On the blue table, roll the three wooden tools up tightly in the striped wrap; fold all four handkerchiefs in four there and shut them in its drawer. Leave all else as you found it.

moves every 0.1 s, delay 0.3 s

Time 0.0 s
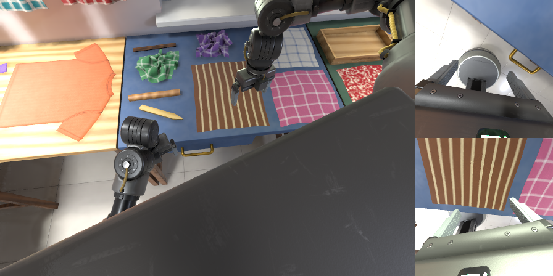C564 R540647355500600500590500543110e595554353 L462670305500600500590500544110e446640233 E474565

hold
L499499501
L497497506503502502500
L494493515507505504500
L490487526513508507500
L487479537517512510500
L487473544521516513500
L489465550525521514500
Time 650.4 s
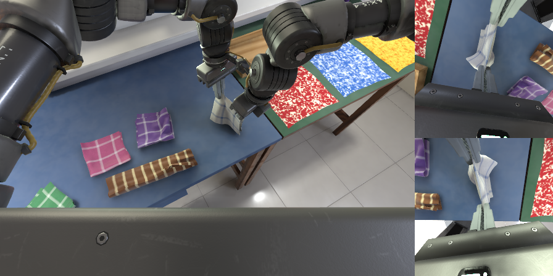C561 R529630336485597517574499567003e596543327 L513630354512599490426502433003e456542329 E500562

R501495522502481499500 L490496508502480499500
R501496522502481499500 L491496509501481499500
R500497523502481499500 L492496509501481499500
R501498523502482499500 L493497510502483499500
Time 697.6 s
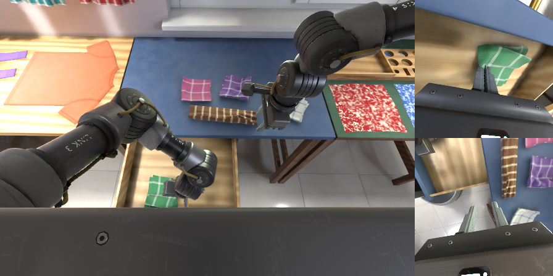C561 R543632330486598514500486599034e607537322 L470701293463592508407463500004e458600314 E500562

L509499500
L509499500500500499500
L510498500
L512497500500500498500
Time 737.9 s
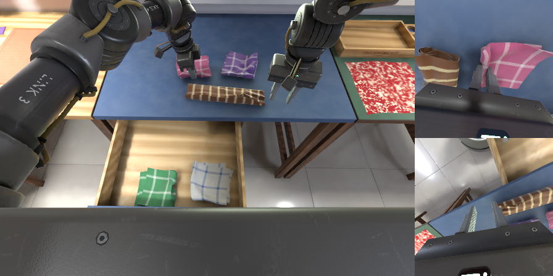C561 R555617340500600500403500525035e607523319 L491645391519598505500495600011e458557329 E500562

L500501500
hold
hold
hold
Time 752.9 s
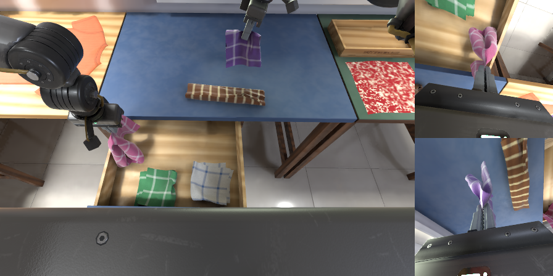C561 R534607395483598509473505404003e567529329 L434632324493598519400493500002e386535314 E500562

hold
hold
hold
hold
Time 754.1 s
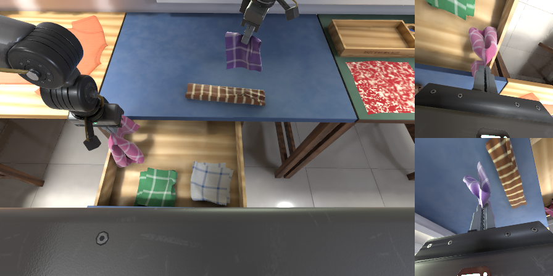C561 R533605386484598512457505410003e577525328 L434632324493598519400493500002e386535314 E500562

R495500463499520500500e511494496
R495502463499520500500e505491496
R494503463499519500500e502492497
R493505464500519500500e497492498
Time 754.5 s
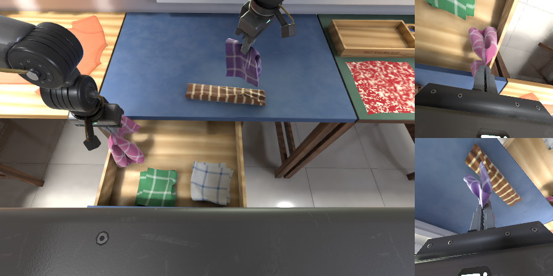C561 R531603371489598517434505425003e587523325 L434632324493598519400493500002e386535314 E500562

R493505465500519500500e493490498
R493507466499519500500e490494500
R493507467499518500500e487493500
R494508469499518500500e484489499
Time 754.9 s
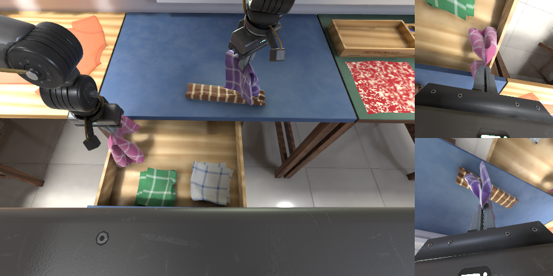C561 R529604357493598520416505445003e588520324 L434632324493598519400493500002e386535314 E500562

R494509469500518500500e482491500
R494512469500518500500e482501503
R493515470500517500500e479504504
R494517473499516500500e475498501
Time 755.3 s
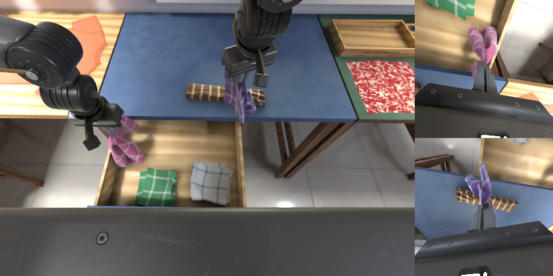C561 R526607344498598520405505468003e583516324 L434632324493598519400493500002e386535314 E500562

R494518475499515500500e473496500
R494519479500513499500e476504503
R495519483500510499500e480512505
R496521489500507499500e484516506
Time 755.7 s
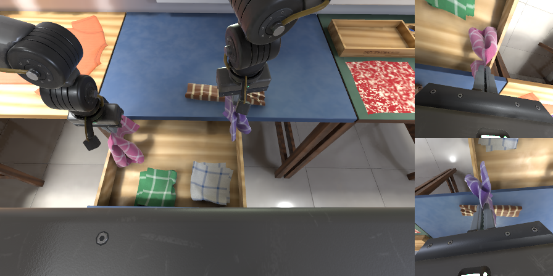C561 R523613333503598520401505490003e575516325 L434632324493598519400493500002e386535314 E500562

R497523492500505499500e486518506
R497524494500504499500e486518505
R497524495500504499500
R498522496500503500500
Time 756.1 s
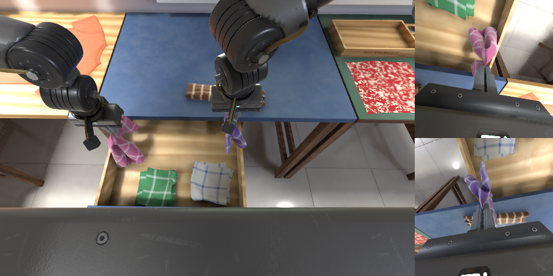C561 R522621327507598519400506503003e567519326 L434632324493598519400493500002e386535314 E500562

R498517497500502500500
R499510499
hold
hold
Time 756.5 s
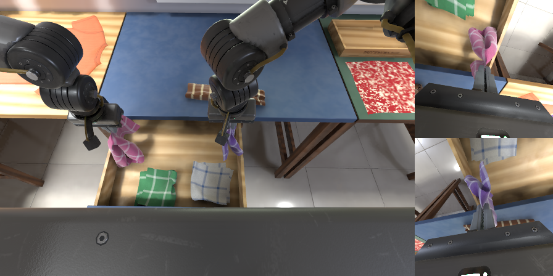C561 R521630325508598519401507508003e562527328 L434632324493598519400493500002e386535314 E500562

hold
hold
hold
hold
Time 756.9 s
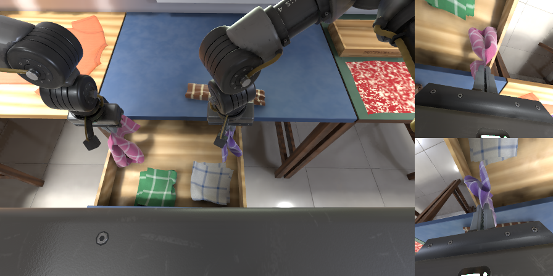C561 R520632325509598519401507509003e560529329 L434632324493598519400493500002e386535314 E500562

hold
hold
R494501501500501500500
R488502502500502499500
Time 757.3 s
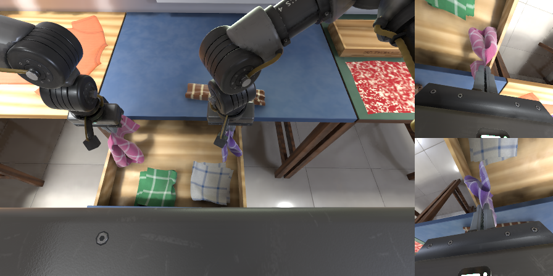C561 R520632325509598519401507509003e560529329 L434632324493598519400493500002e386535314 E500562

R486504503500503499500
R488505504500503498500
R493509505500502498500
R498512504500500497500
R502515503500500496500
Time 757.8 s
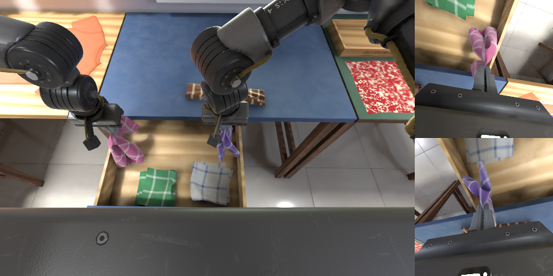C561 R517633326510598518401508511003e556530328 L434632324493598519400493500002e386535314 E500562

R502516503499500496500
R503515503499500496500
R504513502499500495500
R505510501500500495500
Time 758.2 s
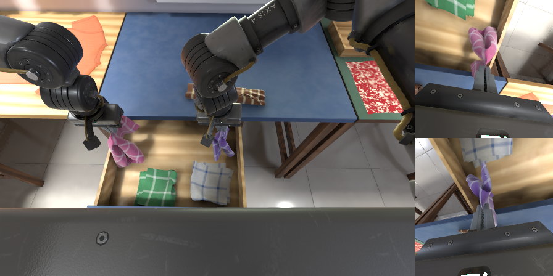C561 R515637327514597518401512512003e552534328 L434632324493598519400493500002e386535314 E500562

R504509501500500495500
R500509501500500496500
R495508502500500497500
R490507502500500497500
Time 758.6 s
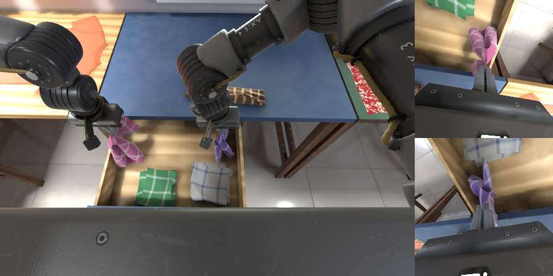C561 R517643328520596517403519512003e548538328 L434632324493598519400493500002e386535314 E500562

R487507502
R485508501
R484508501
R484508502500500501500
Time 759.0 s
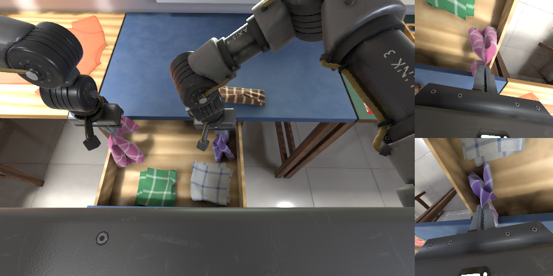C561 R515646329525595516404523512003e543542327 L434632324493598519400493500002e386535314 E500562

R483509502500500502500
R482511502
R482512502501500503500
R483511501501500503500
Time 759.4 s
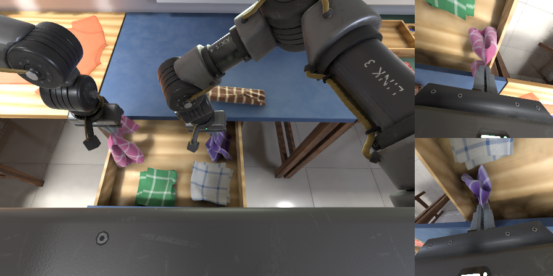C561 R509649330526595516404524512003e537545326 L434632324493598519400493500002e386535314 E500562

R486509501501500503500
R491506501
hold
hold
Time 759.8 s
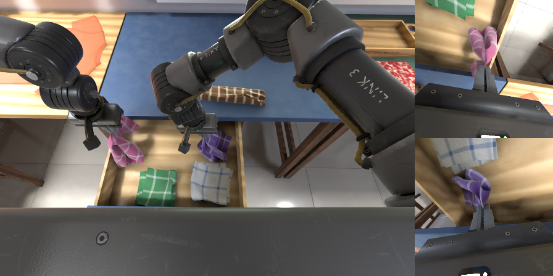C561 R502654330523596517403521512003e533549324 L434632324493598519400493500002e386535314 E500562

hold
hold
hold
hold
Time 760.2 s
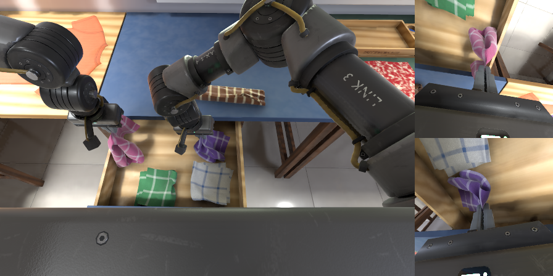C561 R500655331521596517403519512003e532551324 L434632324493598519400493500002e386535314 E500562

hold
R500500500
R495503500500500501500
R489507500500500502500
R484511501500500502500e496518497
R483512501500500502500e497523497
R484512501500500503500e496519497
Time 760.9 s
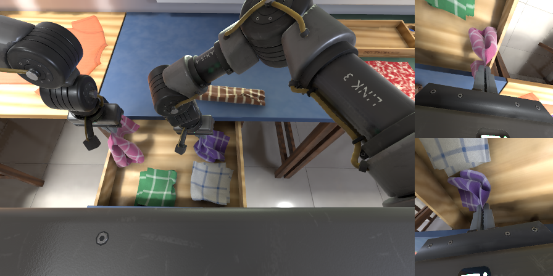C561 R499656331521596517403519512003e532551323 L434632324493598519400493500002e386535314 E500562

R485511501
R486511501501500503500
R486512500501499503500e494515495
R486511501501500503500e499518496
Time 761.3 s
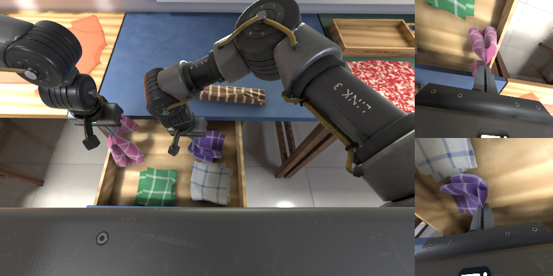C561 R493660331518597517402516513003e530558322 L434631324493598519400493500002e386535313 E500562

R487512501500500503500
R488511501500500503500
R490508501e499512496
R494504499501500502500e499510498
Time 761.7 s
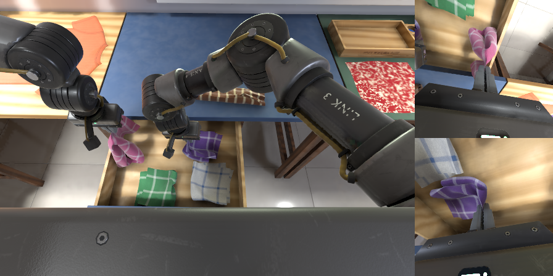C561 R487665332514597518402512512003e527564320 L434632324493598519400493500002e386535314 E500562

Re501504500
R501500500
hold
hold
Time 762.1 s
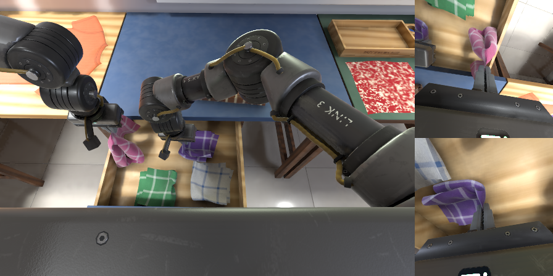C561 R483668332512598518401509512003e527569319 L434632324493598519400493500002e386535314 E500562

hold
hold
R500500500500500500505
R499500500500500501510
hold
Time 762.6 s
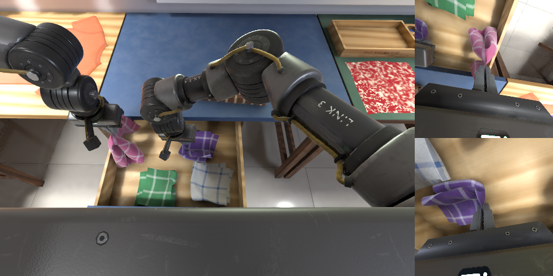C561 R483669332511598518401509512003e527569319 L434632324493598519400493500002e386536314 E500562

R499500500500500501507
R499499500500500502500
R498499500500500503500
R498498500500500503500
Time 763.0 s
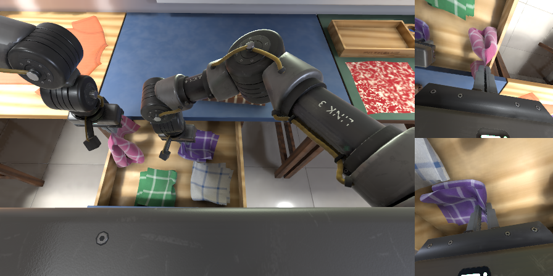C561 R483669332510598518401508513013e527569319 L434632324493598519400493500002e386536314 E500562

R498498500500500504500
R497496500500500504500
R495495500501500503503
R494494500
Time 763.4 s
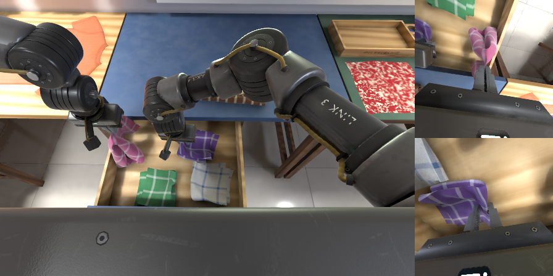C561 R482668332507598519401505512020e529569320 L434632324493598519400493500002e386535314 E500562

R494493500500500501504
R495491501
R497488500
R498486499
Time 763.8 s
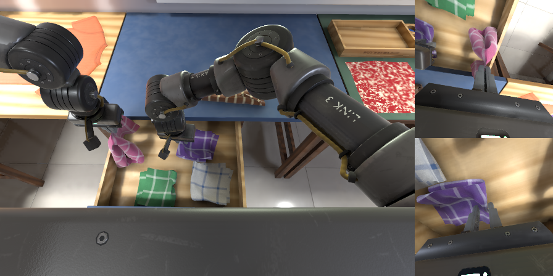C561 R481667332503598519401501512023e530568321 L434632324493598519400493500002e386536314 E500562

R499484498500500500507
R503482498
R507480497500500500504
R512479494
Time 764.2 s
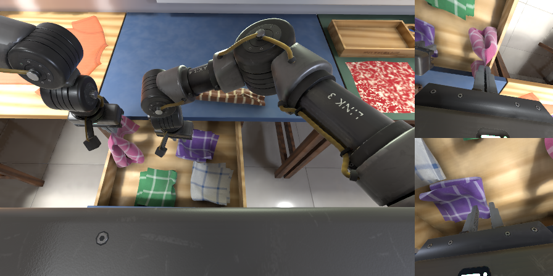C561 R479662332502598519401500513024e530565321 L434632324493598519400493500002e386536314 E500562

R516479493500500500505
R516482493
R513486495e510482505
R507492496
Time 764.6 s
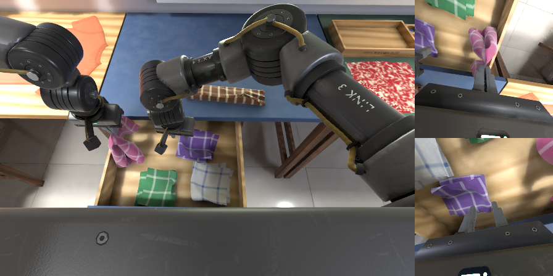C561 R482655331502598519401500513035e533560323 L434632324493598519400493500002e386536314 E500562

hold
R501500500
hold
hold
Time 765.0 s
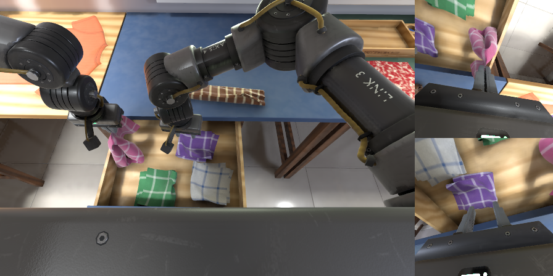C561 R486648328502598519401500513040e537553326 L434632324493598519400493500002e386535314 E500562

hold
R504506497499498500503
R509513494498497500507
R513520492496496500500
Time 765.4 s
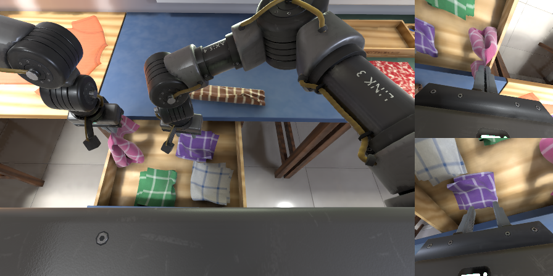C561 R487648328502598519401500513040e538553326 L434632324493598519400493500002e386535314 E500562

R514522491496495500503
R513521492496495500500
R510521492497496500500
R506520495497498500500
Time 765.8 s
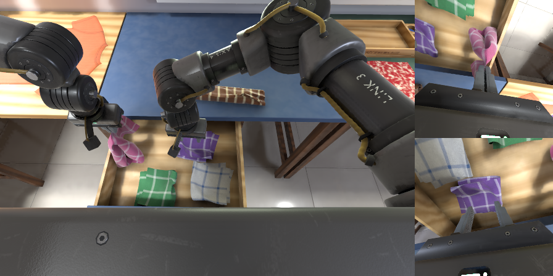C561 R490654326502599516400500508050e540557326 L434632324493598519400493500002e386535314 E500562

R503519495
R502518496498500501500
R502517496498500501500
R502514497
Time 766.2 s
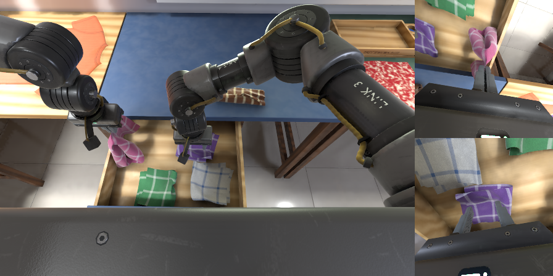C561 R494662324501599511400501504049e544563327 L434632324493598519400493500002e386535314 E500562

R501510497499500500500
R501505496
R500502495
R500501493
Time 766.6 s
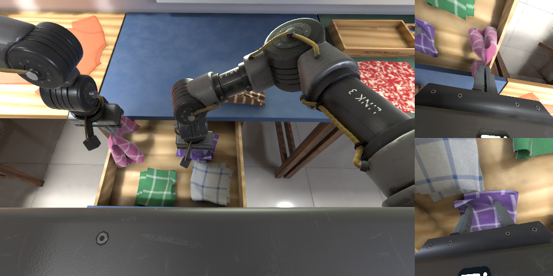C561 R494669322500600509400500504049e545568326 L434632324493598519400493500002e386535314 E500562

R500501493
R501500494
R500499495
R500496496
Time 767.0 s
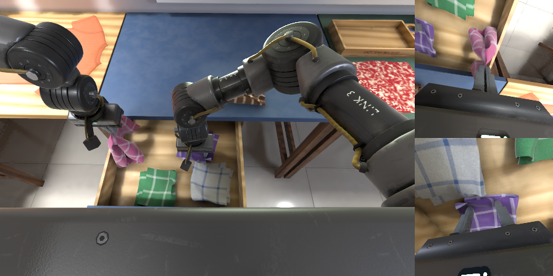C561 R494670320500600509400500504049e545569326 L434632324493598519400493500002e386535314 E500562

R500492497
R500486498
R501480499e499483503
R503473501
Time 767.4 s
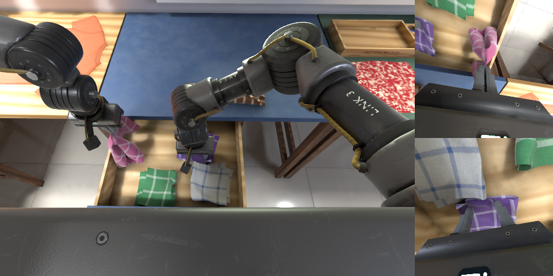C561 R494669318500600509400500504049e545570326 L434632324493598519400493500002e386535314 E500562

R507468503
R512463504
R515461506
R514463506e514464505
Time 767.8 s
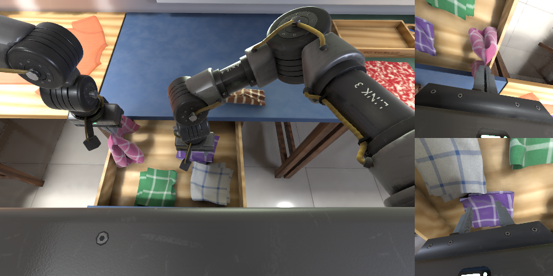C561 R495660318500600509400500504049e545564327 L434632324493598519400493500002e386535314 E500562

R512470505e508461502
R507483502
R503494500
hold
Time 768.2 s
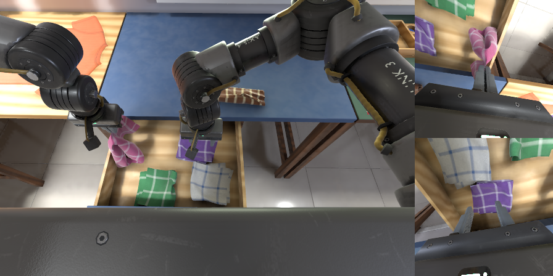C561 R500646320500600509400500504049e551552329 L434632324493598519400493500002e385536314 E500562

hold
hold
hold
hold
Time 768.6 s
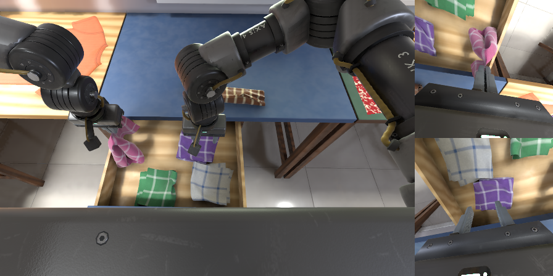C561 R502643321500600509400500504049e552545329 L434633324493598519400493500002e386536314 E500562

hold
L502486500
L504472501500500499500
L507461501
L507458500500500499500e503458489
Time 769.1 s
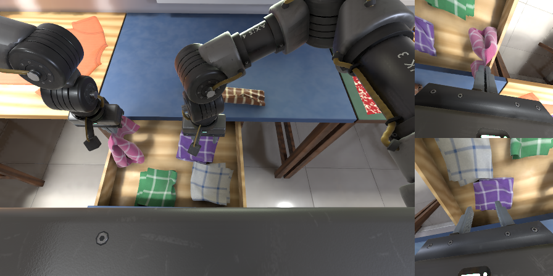C561 R502643321500600509400500504049e552545330 L434633324493598519400493500002e386536314 E500562

L508456500500500498500e505452485
L508457501e503456483
L509458503500500498500e502465484
L510460505501500498500
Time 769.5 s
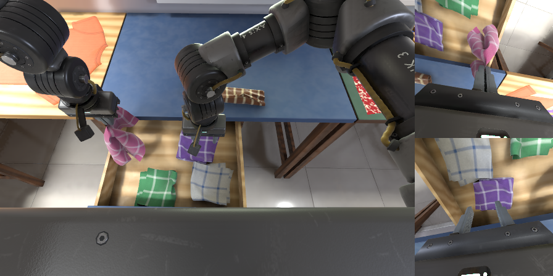C561 R502643321500600509400500504049e552545330 L436619324495598519400495500002e386524311 E500562

L512461507502499498500
L513461509502499499500
L514463510502500499500
L513465510502500499500
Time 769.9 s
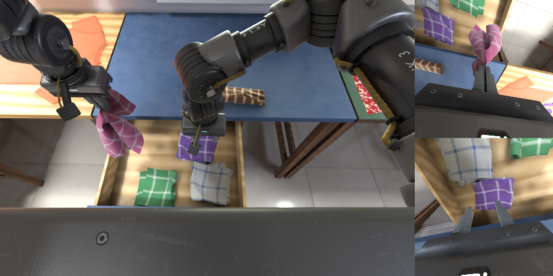C561 R502643321500600509400500504049e552545330 L439602325497598520400497500002e387509305 E500562

L510472508502500499500
L508478507
L505488504
hold
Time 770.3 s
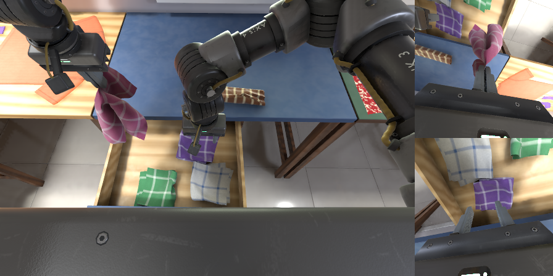C561 R502643321500600509400500504049e552545330 L445587329499597523400499499002e389500300 E500562

hold
hold
hold
hold
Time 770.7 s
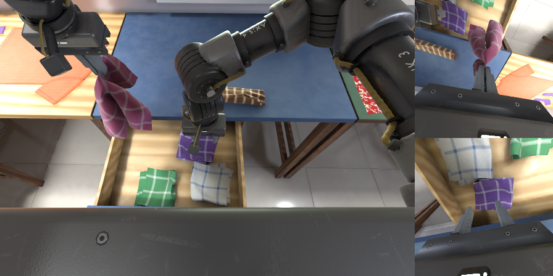C561 R502643321500600509400500504049e552545330 L447581331499597524400500499002e391496299 E500562

L500500500
hold
hold
hold
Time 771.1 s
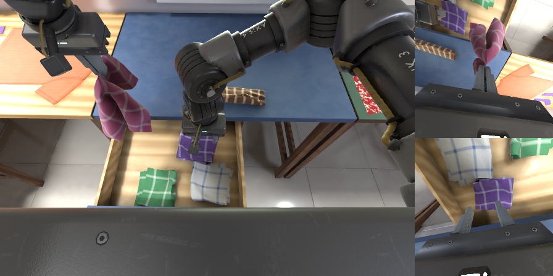C561 R502643321500600509400500504049e552545330 L447581331499597524400500499002e391497299 E500562

hold
hold
hold
hold
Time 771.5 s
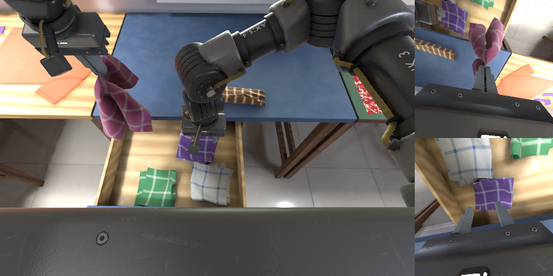C561 R502643321500600509400500504049e552545330 L447581331499597524400500499002e391497299 E500562

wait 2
R500499500
R498495500500499504500 L500496500
R495491501501497508500 L500493500e499494494
R494487501502495512500 L501490500e498492493
R494485501502495513500 L501488499e499492493
